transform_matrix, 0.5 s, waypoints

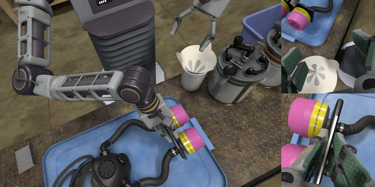R 673 -35 147, 42 26 -87, 2 -96 -27, 12. L 477 126 319, 9 -52 -85, -75 -60 29, 88. Camera 815 -145 720, -48 13 -87, 40 91 -9
right matrix: 0.908 0.018 0.418 0.673 -0.099 -0.961 0.256 -0.035 0.407 -0.274 -0.871 0.147; gripper: 0.012
left matrix: 0.658 -0.747 0.092 0.477 -0.608 -0.599 -0.521 0.126 0.444 0.287 -0.849 0.319; gripper: 0.088

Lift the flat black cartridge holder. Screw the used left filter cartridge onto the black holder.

right matrix: 0.907 -0.001 0.421 0.671 0.004 -1.000 -0.013 -0.008 0.421 0.013 -0.907 0.111; gripper: 0.000
left matrix: 0.658 -0.747 0.089 0.477 -0.610 -0.599 -0.518 0.126 0.441 0.287 -0.851 0.319
